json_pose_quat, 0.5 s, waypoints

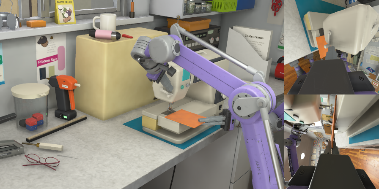R 367 -111 856, 53 85 0, 0 0 -100, 2. L 469 -23 989, 0 -71 -71, 0 -71 71, 0. Camera -288 1072 1426, 59 -73 -33, -76 -64 6
{"right": {"position": [0.367, -0.111, 0.856], "rotation": [0.679, -0.681, 0.194, -0.194], "gripper": 0.002}, "left": {"position": [0.469, -0.023, 0.989], "rotation": [0.381, 0.924, 0.001, 0.000], "gripper": 0.000}}

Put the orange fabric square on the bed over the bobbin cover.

{"right": {"position": [0.401, -0.111, 0.853], "rotation": [0.678, -0.681, 0.195, -0.195], "gripper": 0.000}, "left": {"position": [0.469, -0.027, 0.988], "rotation": [0.383, 0.924, 0.001, 0.001]}}
